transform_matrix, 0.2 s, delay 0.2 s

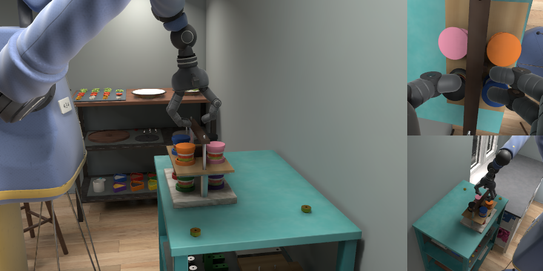R 546 -64 219, 14 1 -99, -98 -12 -14, 35, tips 0 -30 159, 15 28 160, -15 28 160. Base. Camera 455 -1282 530, 9 96 -27, 100 -9 0
matrix: 0.119 -0.983 0.138 0.546 -0.993 -0.118 0.014 -0.064 0.003 -0.139 -0.990 0.219; gripper: 0.035; thumb: 0.000 -0.030 0.159; index: 0.015 0.028 0.160; middle: -0.015 0.028 0.160
base: 0.000 0.000 0.000

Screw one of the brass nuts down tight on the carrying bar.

matrix: 0.323 -0.941 0.100 0.537 -0.946 -0.321 0.037 -0.152 -0.002 -0.107 -0.994 0.238; gripper: 0.034; thumb: 0.000 -0.029 0.159; index: 0.015 0.027 0.160; middle: -0.015 0.027 0.160
